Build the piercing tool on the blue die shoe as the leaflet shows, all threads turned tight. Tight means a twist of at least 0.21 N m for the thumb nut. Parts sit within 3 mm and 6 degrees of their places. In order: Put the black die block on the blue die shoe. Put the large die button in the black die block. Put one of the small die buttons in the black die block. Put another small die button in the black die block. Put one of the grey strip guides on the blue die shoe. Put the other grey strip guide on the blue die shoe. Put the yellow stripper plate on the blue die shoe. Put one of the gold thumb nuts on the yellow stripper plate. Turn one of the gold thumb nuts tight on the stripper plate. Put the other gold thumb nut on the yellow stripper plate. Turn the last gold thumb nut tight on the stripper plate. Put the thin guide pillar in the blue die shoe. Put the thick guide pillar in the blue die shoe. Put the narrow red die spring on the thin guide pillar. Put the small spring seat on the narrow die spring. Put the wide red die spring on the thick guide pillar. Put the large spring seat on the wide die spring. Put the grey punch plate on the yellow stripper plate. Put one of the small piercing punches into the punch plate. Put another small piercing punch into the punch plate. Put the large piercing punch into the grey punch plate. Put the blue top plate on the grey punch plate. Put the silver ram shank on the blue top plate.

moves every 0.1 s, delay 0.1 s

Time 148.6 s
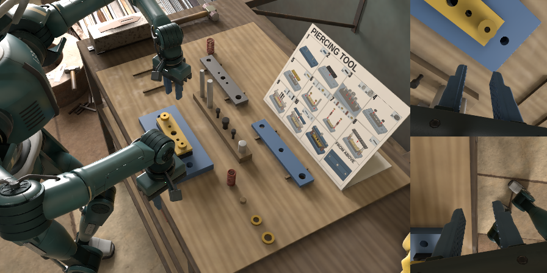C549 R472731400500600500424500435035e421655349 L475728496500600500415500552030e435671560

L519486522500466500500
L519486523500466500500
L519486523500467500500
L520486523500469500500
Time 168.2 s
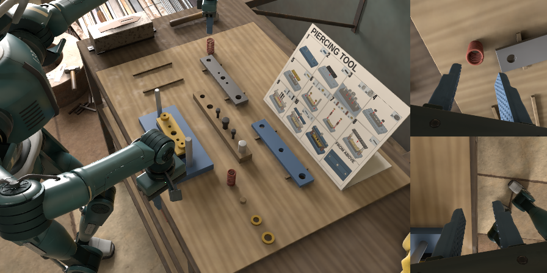C549 R472731400500600500424500435035e421654349 L502736584500600500493500400043e429678568

L501515501
L501508500
hold
hold
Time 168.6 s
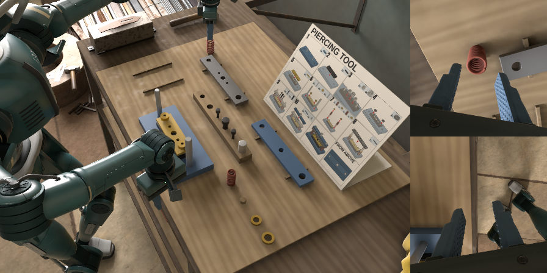C549 R472731400500600500424500435035e421654349 L503741584500600500493500400043e430680568

hold
hold
R506500505499497499505
R513501510498494498500
R520502516496489497500
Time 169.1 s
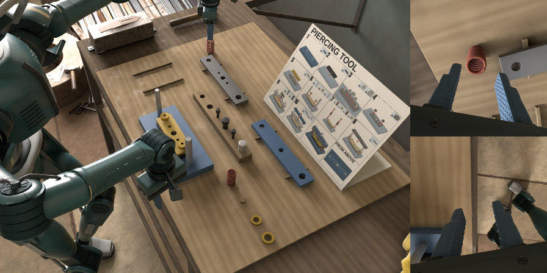C549 R474731401501600499426500433040e424654351 L503741584500600500493500400043e430680568

R526502520495483494500
R532501524494477491500
R536501526493473488500
R537501528493470486500
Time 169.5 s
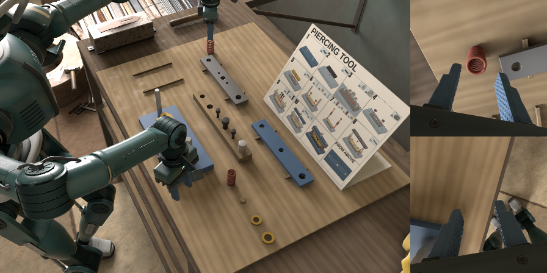C549 R486732410512599493448500414040e432655363 L503741584500600500493500400043e430680568

R537501529495469485500e511502522
R537501529497470485500
R535502528498472486500
R532505527500476488500
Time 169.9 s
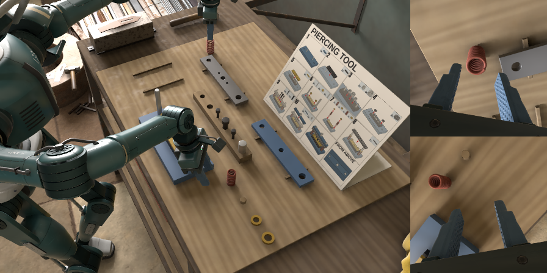C549 R503733423536593497492500400040e437658372 L503741584500600500493500400043e430680568

R527508524501480490500
R520511517501486492500
R512512511501491495500
R506510505
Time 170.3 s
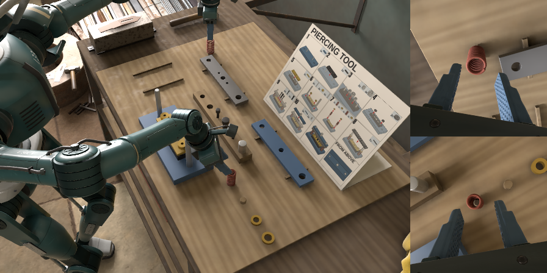C549 R513737432547588508518500402040e440664375 L503741584500600500493500400043e430680568

R502506501501499499500
hold
R500501499
hold
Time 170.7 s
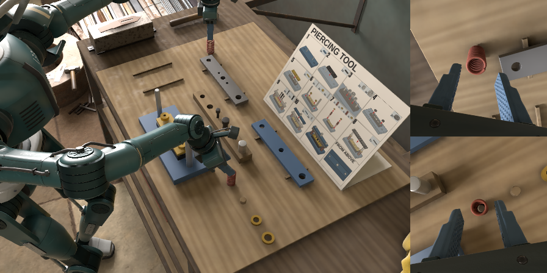C549 R514739433548587510520500402040e440665375 L503741584500600500493500400043e430680568

hold
R501505501
R502510502
R504515502500499500500
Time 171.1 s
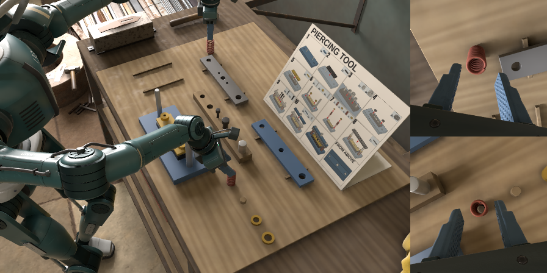C549 R515741433548587510520500402040e441666376 L503741584500600500493500400043e430680568

R505518502
R504517502
R503513501
R502508500
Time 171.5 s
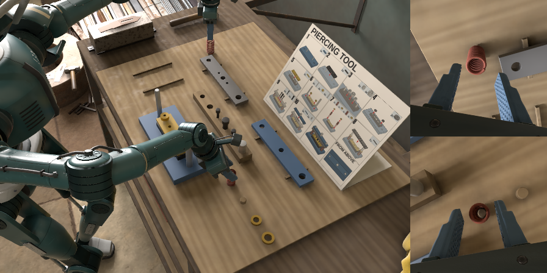C549 R517748434548587511521500402040e443671378 L503741584500600500493500400043e430680568

R501505500500500500460
hold
hold
hold
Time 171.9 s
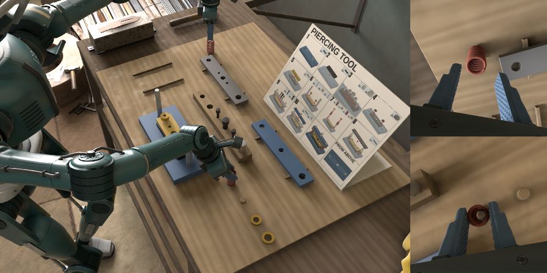C549 R517750434548587511521500402025e443672378 L503741584500600500493500400043e430680568

R500498500
R500492500
R500485500
R499476501500498500500
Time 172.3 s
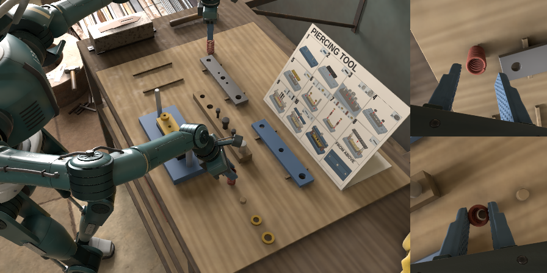C549 R517745434548587511521500402024e442670378 L503741584500600500493500400043e430680568

R497468504500496500500e495481496
R488462513500492500500
R480461524500488500500
R472465533500484500500
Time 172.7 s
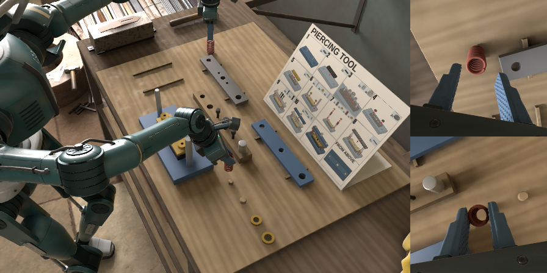C549 R512731439547587516533500405024e440662376 L503741584500600500493500400043e430680568

R466471538500481500500
R462477542500479500500
R461481544500478501500
R461483544500477501500
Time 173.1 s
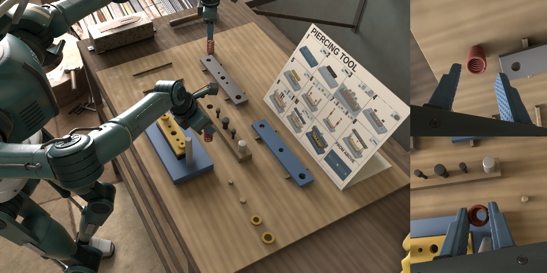C549 R494719460538587531564500423024e438656377 L503741584500600500493500400043e430680568

R460484544501477500500
R460484544501478500500e501493516
R460484544500478500500e502494520
R461484542500480500500
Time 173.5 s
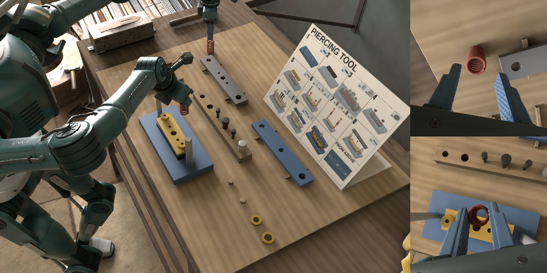C549 R478712477527587542584500446024e439654384 L503741584500600500493500400043e430680568

R463487539500483500500
R468490534500487500500
R474495528500490500500
R481503521501493501500
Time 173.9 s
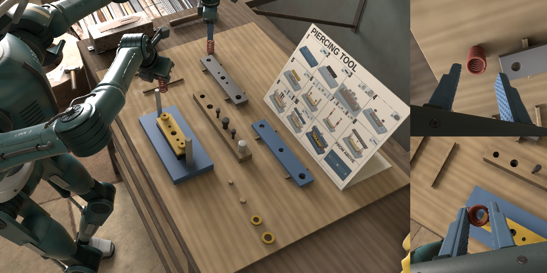C549 R464708493518587546594500465024e440653394 L503741584500600500493500400043e430680568

R487508514501496501500
R494508506500498500500
R498506501
hold
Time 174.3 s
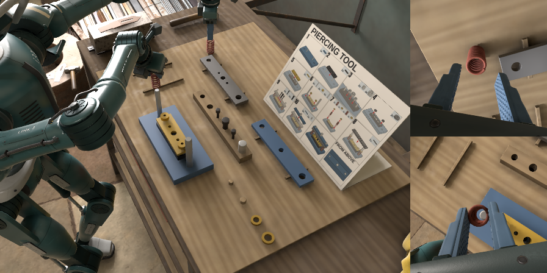C549 R461711496515587547595500469024e441655397 L503741584500600500493500400043e430680568

hold
hold
R500502499
R499504499500500499500
R499503499
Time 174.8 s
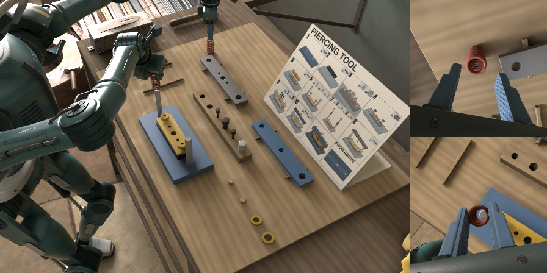C549 R461712496516587547595500469024e441655397 L503741584500600500493500400043e430680568

R500501499
R500502500
R500503500
R500503500
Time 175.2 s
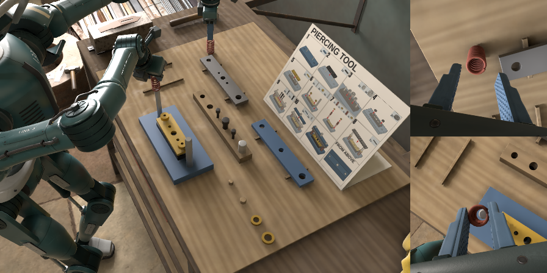C549 R461713496516587547595500469024e441655397 L503741584500600500493500400043e430680568

R500503500
R500503500
hold
hold
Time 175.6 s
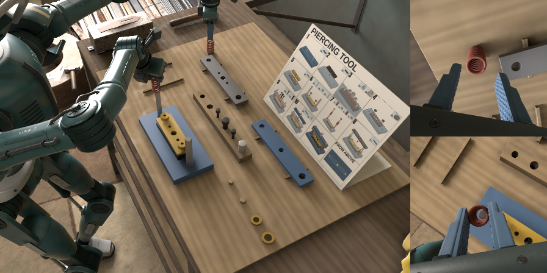C549 R461714496516587547595500468024e441655397 L503741584500600500493500400043e430680568

hold
R500503500
R500507500
R500515500
R500522500
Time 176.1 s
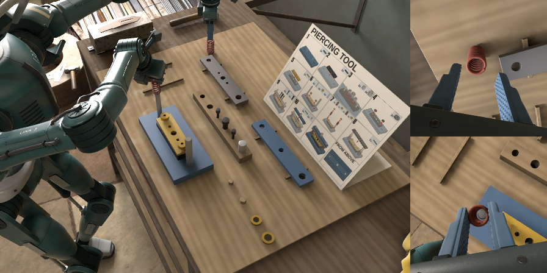C549 R461718496516587547595500468024e442657397 L503741584500600500493500400043e430680568

R500525500
R500526500
R500525500e502508503
R500525500e502508503
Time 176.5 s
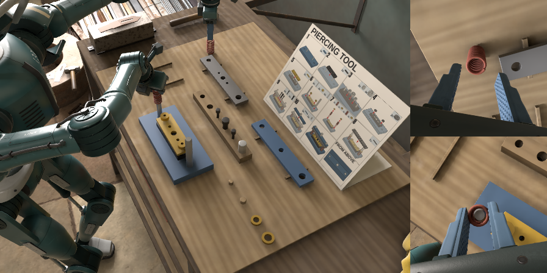C549 R461730496516587547595500468024e443662398 L503741584500600500493500400043e430680568

R500525500e503510503
R500525500e503511503
R500522500e502510503
R500519500e502510502
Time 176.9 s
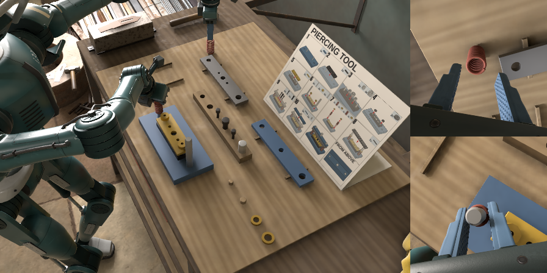C549 R461740496516587547595500468024e444666400 L503741584500600500493500400043e430680568

R500512500e501505501
R500505500501500500510
R500501500500500500509
hold
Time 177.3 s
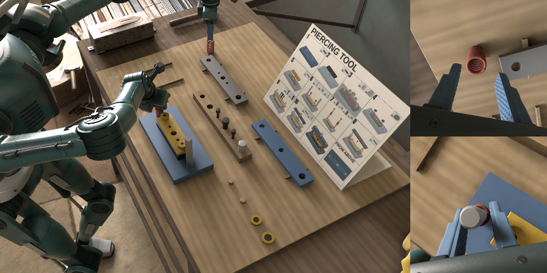C549 R461743496516587547595500468033e445668401 L503741584500600500493500400043e430680568

hold
R500498500
R500491500
R500483500
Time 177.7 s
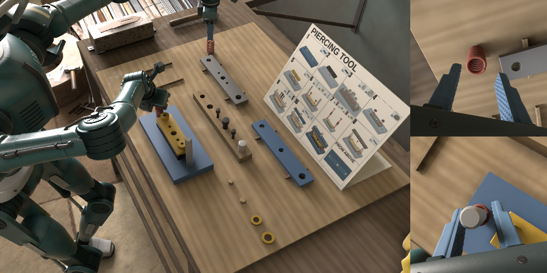C549 R461741496516587547595500468033e444667400 L503741584500600500493500400043e430680568

R500472500
R500463499500500500511
R500453500
R500447498
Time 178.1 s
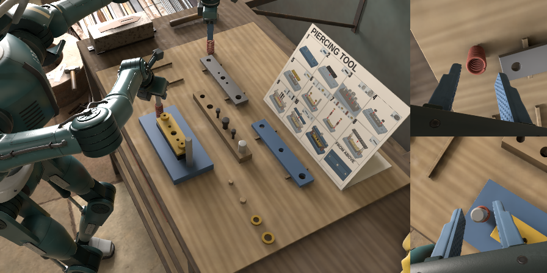C549 R461726496516587547595500468044e443660398 L503741584500600500493500400043e430680568

R504449487500502500500
R510457472500506500500
R515472458500508501500
R519487448500509501500e489493456
